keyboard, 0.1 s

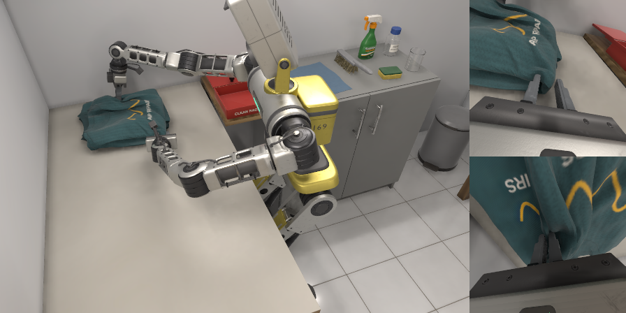R -501 885 1325, -18 97 -17, 38 -10 -92, 7. L -292 932 1136, -15 37 92, 99 0 16, 30. Base. Camera 1748, -1 68 73, 100 1 0

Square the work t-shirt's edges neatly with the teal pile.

L> a1 x8
